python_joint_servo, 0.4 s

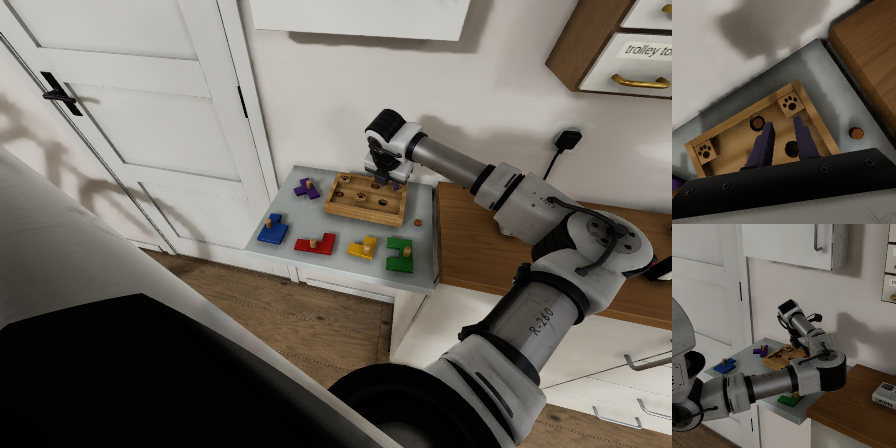R joints 27 95 -86 104 -109 87 78, 787 211 68, 44 0 -90, -1 -100 -1, 27. Torso joints 582. Camera 236 42 522, 56 36 -75, 53 -85 0
arm.servo_j([0.473, 1.667, -1.502, 1.810, -1.900, 1.511, 1.360])
arm.gripper.move(0.027)
torso.move(0.582)

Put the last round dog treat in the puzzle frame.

arm.servo_j([0.602, 1.688, -1.500, 1.926, -1.863, 1.708, 1.810])
arm.gripper.move(0.038)
